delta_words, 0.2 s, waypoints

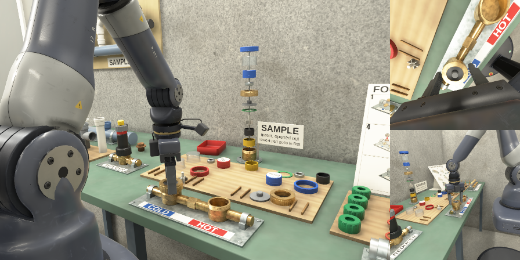R -72 285 648, 0 100 -1, 16 -1 -99, 65. Base. Camera 340, -1 23 97, 100 4 0

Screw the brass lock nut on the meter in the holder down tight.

R right 0 ccw 28
